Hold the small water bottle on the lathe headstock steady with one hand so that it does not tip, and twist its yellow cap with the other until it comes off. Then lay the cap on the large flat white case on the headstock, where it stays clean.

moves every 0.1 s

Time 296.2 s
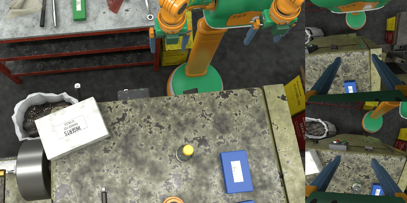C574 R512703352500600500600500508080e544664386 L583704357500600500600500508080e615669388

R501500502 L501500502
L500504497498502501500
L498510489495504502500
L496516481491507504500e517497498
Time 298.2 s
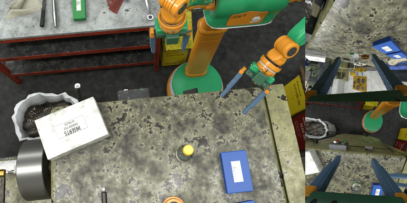C574 R512703352500600500600500508080e544664386 L565735316444563446576513436080e632672380

L491508490486511506500e477503496
L491506490486511506500e496513484
L492507489485510506500e508521477
L495507491486509505500e509521479
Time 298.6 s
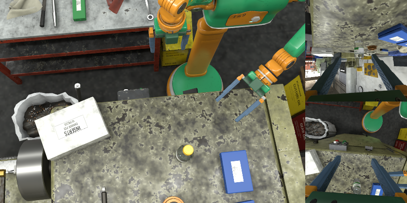C574 R512703352500600500600500508080e544664386 L560738312430546445564505423080e628676375

L496505493488508505500e507520482
L494505495492506503500
L491507495496503501500
L492506496
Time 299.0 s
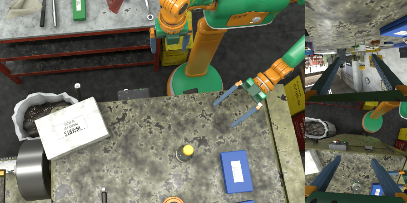C574 R512703352500600500600500508080e544664386 L557741309424538446558500418080e629683370

hold
hold
hold
hold
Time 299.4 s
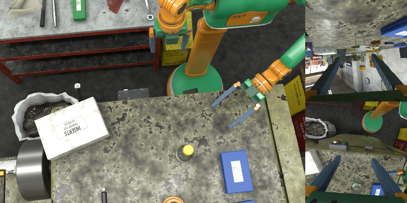C574 R512703352500600500600500508080e544664386 L557741308425538446558500419080e628684369

hold
hold
L502500503
hold
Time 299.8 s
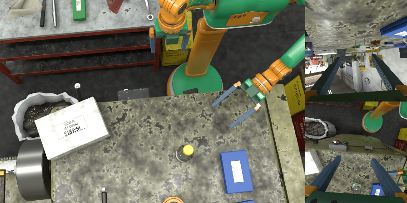C574 R512703352500600500600500508080e544664386 L557741308425538446558500419080e628684369

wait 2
R501500502
R498502503501501501500
R494504506503502501500
R490506509505504502500
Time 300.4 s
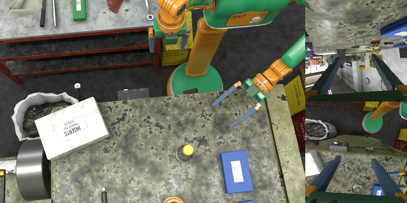C574 R511704353499600502600501507080e543665385 L557741308425538446558500419080e628684369

R486508512507505503500e499505488
R482509516510506504500e499507484
R479509521513508505500e498508482
R477508526515509507500e497510481
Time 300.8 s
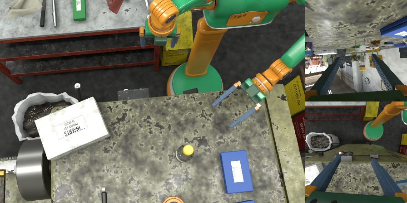C574 R503707359496599516600505498080e542667380 L557741308425538446558500419080e628684369

R476507532517511508500e497513479
R476504537520512508500e496515477
R478498542522513509500e495517475
R482491545525514510500e496521474
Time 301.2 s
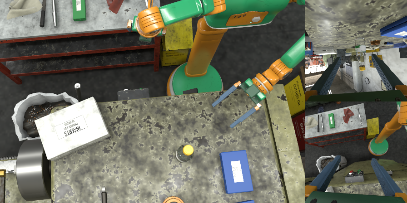C574 R493709373491590544597518484080e541672371 L557741308425538446558500419080e628684369

R488484547527515511500e496525473
R496476547528516512500e496527474
R504467543529517512500e494531475
R512459537530517513500e492534476
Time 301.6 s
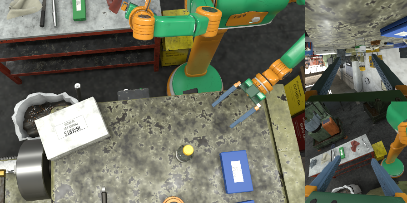C574 R491699392493564576588540474080e539683361 L557741308425538446558500419080e628684369

R517454527530517514500e490535479
R519451516529514515500e484534482
R518448504528511515500e480533487
R516447493529508513500e474530492
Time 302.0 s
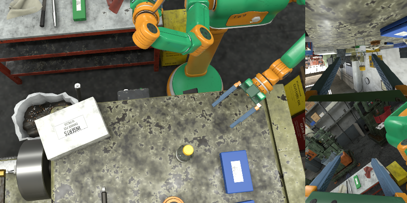C574 R497682399501533594574564477080e533696354 L557741308425538446558500419080e628684369

R515447482531507510500e470527497
R520444470536509507500e468524501
R536443456540516504500e472520504
R564447439541528503500e479514504
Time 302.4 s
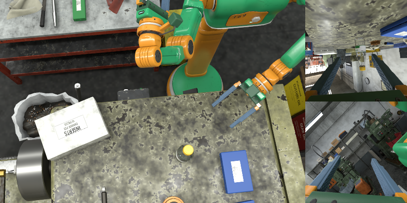C574 R507657385515481597563577506080e521705354 L557741308425538446558500419080e628684369

R598462418538542507500e488511502
R623491400529554515500e495507500
R628531392515558525500e500503500
R615569394503556536500
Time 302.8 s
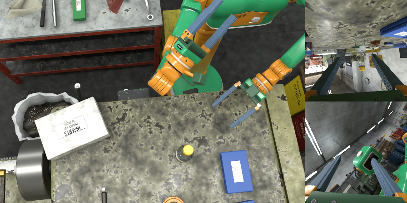C574 R545650351566455560555583501080e520708354 L557741308425538446558500419080e628684369

R591599402494549547500
R560611419490539554500
R532603441492529555500
R512581460496524552500
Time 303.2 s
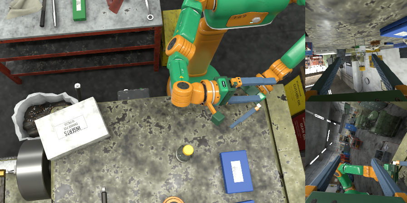C574 R579695311597525503476595478080e523706354 L557742308425538446558500419080e628684369

R501559473499522547500e509479502
R492543480500522542500e510476504
R483531482499524538500e511477504
R474522481497525534500e511479505
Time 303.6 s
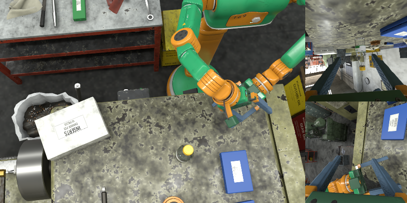C574 R575715300561576478422562495080e526697355 L557741308425538446558500419080e628684369

R468514481495525530500e510481506
R463507481492524528500e509483506
R461500482490523525500e508485506
R460494484489522522500e508486506
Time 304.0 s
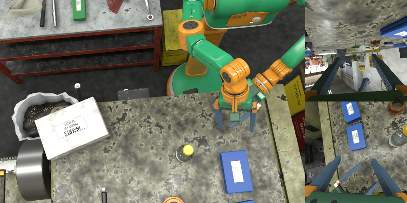C574 R560719291515588456406527522080e529690358 L557741308425538446558500419080e628684369

R460489487489520520500e507488506
R463486490489518518500e506490505
R465485492489516516500e505491505
R468484494489514514500e505493504
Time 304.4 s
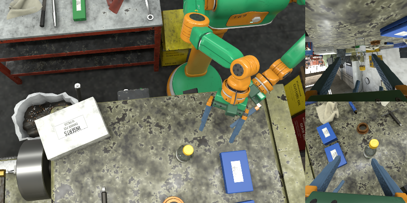C574 R544713286479580443411508544080e531685360 L557741308425538446558500419080e628684369

R472484496490512512500e504494503
R477485498492510510500e504495502
R481487500494508508500e504497502
R486490501495506506500e503498501
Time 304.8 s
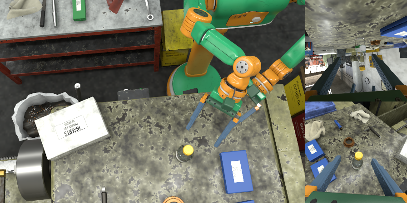C574 R533707285459568439418501557080e532682362 L557741308425538446558500419080e628684369

R491493501496504504500
R496496501
R499499502499501501500
hold
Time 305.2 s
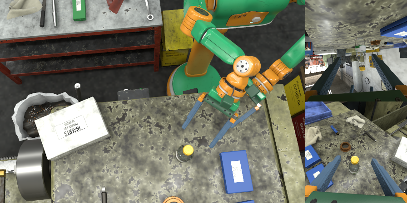C574 R530705284454564439420500560080e532682362 L557741308425538446558500419080e628684369

hold
hold
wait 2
R502499504
hold
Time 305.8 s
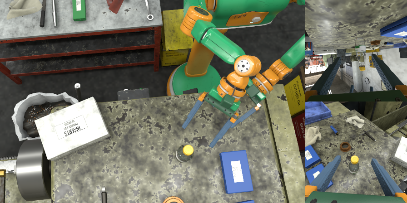C574 R530705285454564439420500560080e532682363 L557741308425538446558500419080e628684369

hold
hold
R500509500500502500488
R499519497500504500476
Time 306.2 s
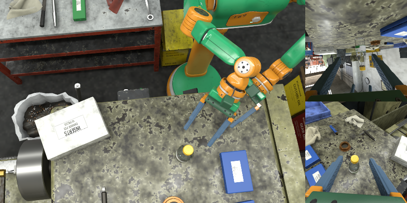C574 R530707284453564440421500562059e532682362 L557741309425538446558500419080e628684369

R496527493500507500500
R493531490500508500496
R492527489500507500500
R492520491500505500500
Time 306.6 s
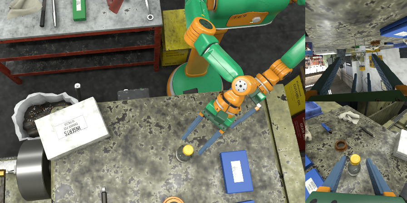C574 R527718279447564445428500569052e535688358 L557742308425538446558500419080e628684369

R493514494500503500500
R494510496
R495507498
R497505498
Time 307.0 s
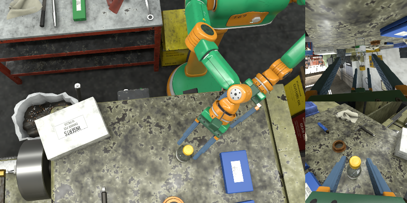C574 R524723277446564446429500571052e536692356 L557741309425538446558500419080e628683369

R499502500
hold
hold
R501499503500500500470
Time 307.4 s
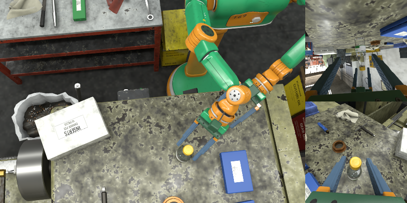C574 R524723276446564446429500570052e536693355 L557741308425538446558500419080e628683369

hold
hold
hold
hold
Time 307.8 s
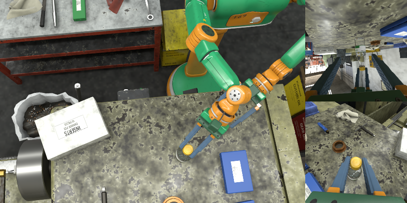C574 R524723276446564446429500570031e537693355 L557741308425538446558500419080e628683369

hold
R500498503
R501496504
R505494509
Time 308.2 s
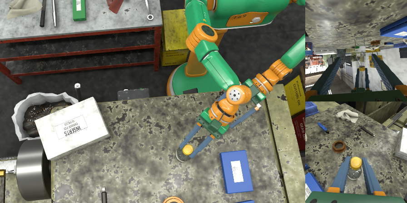C574 R524722276446565446429500570031e537693355 L557742308425538446558500419080e628683369

R511493515
R516494523 L501499503
R520495528
R522497530
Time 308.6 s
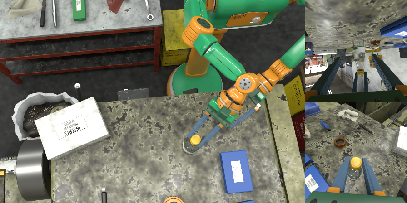C574 R531720285446564445429500570031e533688358 L557741308425538446558500419080e628683369

R521500529
R519502525
R516502521
R512502516
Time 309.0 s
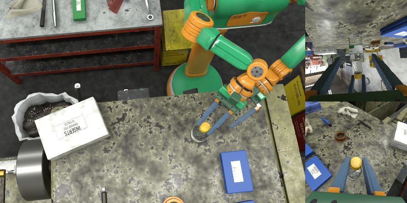C574 R539721294446564445429500570031e533685360 L557741308425538446558500419080e628684369

R508503512
R505505508
R502505504
hold
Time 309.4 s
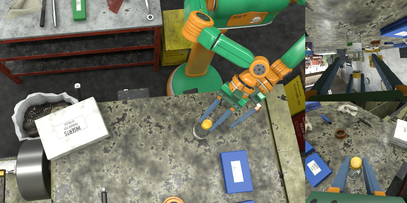C574 R540723295446565446429500570031e533684360 L557741308425538446558500419080e628684369

R501500502
hold
hold
L494503499500501501496
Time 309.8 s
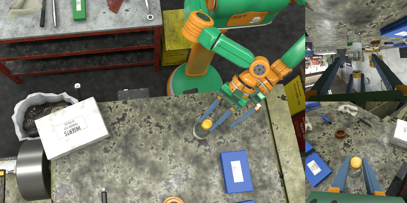C574 R540723296446565446429500570031e533685360 L557741308424538446558500419079e628684369

L487506495
L480509491500500500495
L476511488
L474512487
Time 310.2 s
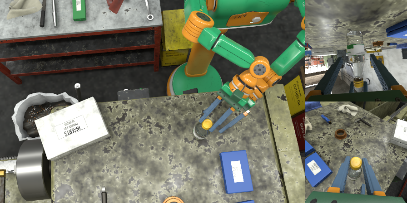C574 R540723296446565446429500570031e533685360 L548746303424538447557500418071e623690366

L476512487
L480510489
L484508491
L489506493
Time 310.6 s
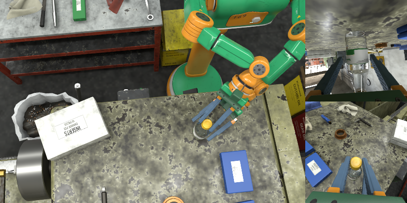C574 R540723296446565446429500570031e533684360 L539750298424537447557501418071e617701362

L494504496
L498502499
hold
hold
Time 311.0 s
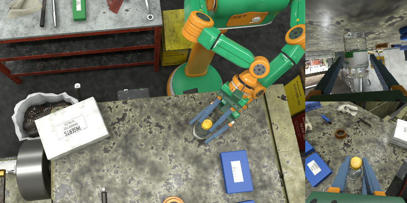C574 R540723296446565446429500570031e533684360 L538751296424537447558501418071e617705361

L501499504499500500495
hold
L501500504500500500495
hold
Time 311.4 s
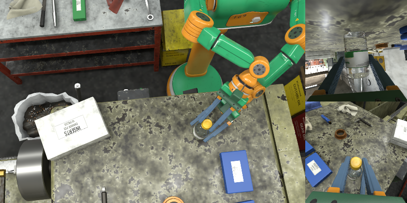C574 R540723296446565446429500570031e533684360 L537751297424537447557500418061e616705361

L502499503500500500495
hold
L501500504500500500495
L501500504
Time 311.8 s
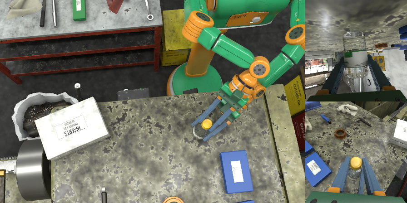C574 R540723296446565446429500570031e533685360 L538750296424537447557500418053e617705361

L501500504500500500495
hold
hold
hold
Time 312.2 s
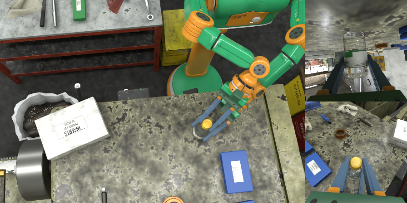C574 R540723296446565446429500570031e533685360 L538750296424537447558500418052e617705361

hold
R501499501499495500500
R501499501499490500500
R501498501499484500500
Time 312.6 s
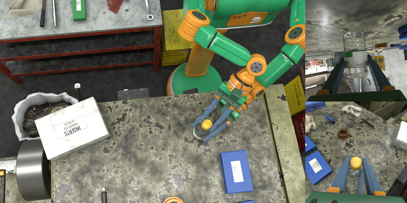C574 R540723295451564441423500564031e530684361 L538750296424537446558500418052e616705361

R501498502500480500500e473497510
R502498502500479500500
R502498502500480500500
R503498502500480500500
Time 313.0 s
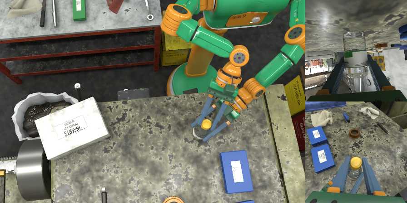C574 R540723295471565430408500539031e518684366 L537750296424538446558500418052e616705361

R503498502500479500500
R503497502499479501500
R502497502499480500500
R502497501499481500500
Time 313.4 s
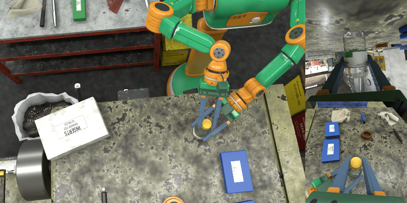C574 R541723295493565424400500510031e506688371 L538750296424537447557500418052e617705361

R502497502499481500500
R502497502499480500500
R502497502499480500500
R502497502499480501500e488509509
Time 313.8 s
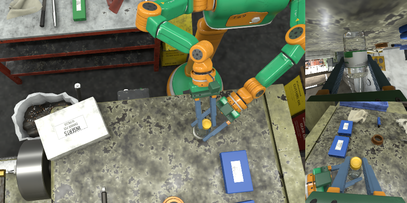C574 R541723295513565425401501484031e498694375 L537750296424537447557500418052e617705361

R503497502499480501500
R503497503499480500500
R502497503499480500500
R502497503499480500500 L502501504500500500505
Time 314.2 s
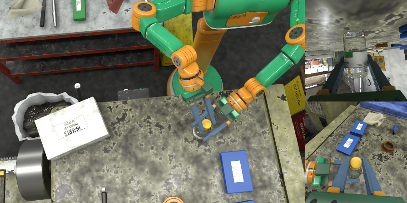C574 R542723295536565433412501453031e495698377 L537750296424537447557500418052e617705361

R502497503499480500500
R503497503498480500500
R503497503498480500500
R502497503499482501500
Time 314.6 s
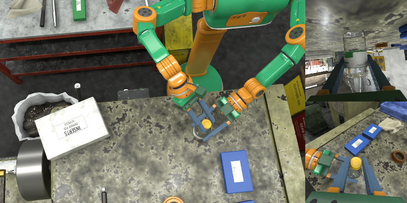C574 R542723295554564446429501430031e496700375 L537750296424537447558500418052e617705361

R502497503499486501500
R502497503499492500500 L502502505
hold
hold
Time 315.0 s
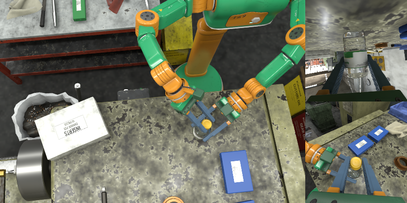C574 R543723295559565452436500423031e498701372 L538750296424537447558500418052e617705361

hold
R501499503500500500500
hold
hold
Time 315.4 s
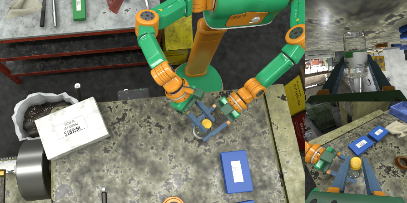C574 R543723296559565452436501423031e498701372 L538750296424537447557500418052e617705361

hold
R501499503
hold
hold
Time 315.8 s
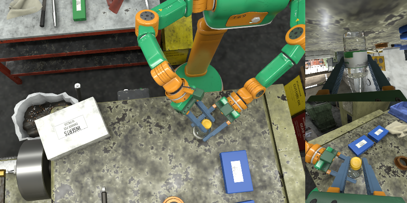C574 R543723296559565452436501423031e497701372 L538750296424537447557500418052e617705361

hold
hold
hold
hold
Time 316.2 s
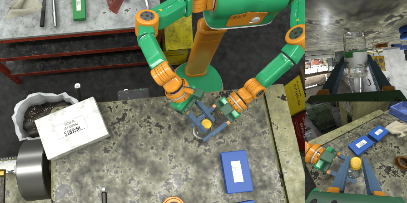C574 R543724296559565452436501423031e497701372 L538750296424537447557500418052e617705361

hold
hold
R501499502500500500516
hold
hold
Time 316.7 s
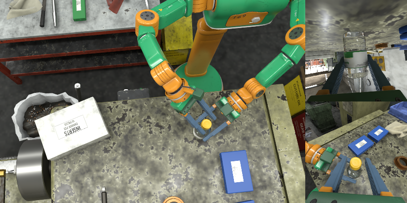C574 R543723296559564452436501423047e498701372 L538750296424537447557500418052e617705361

hold
R501500502500502500500
R501499502499508500500
R500498501500516501500
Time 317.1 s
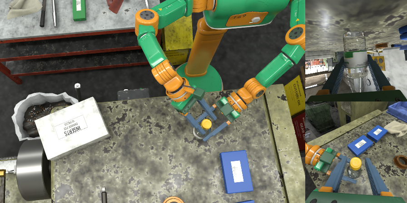C574 R543723296557564449433500426047e497701374 L538750296424537447557500418052e617705361

R499499501500524501500
R499500501500529500500
R500500501500531500500
R500500501501531500500
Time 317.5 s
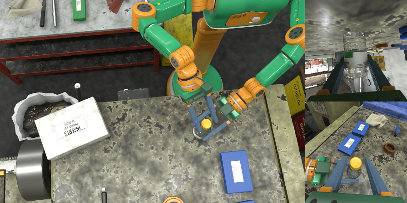C574 R542723295533565431410500457047e495698377 L538750297424537447557500418052e617705361

R499500501500531500500
R499500501500532500500
R499499501500532499500
R499500501500532499500e533478483
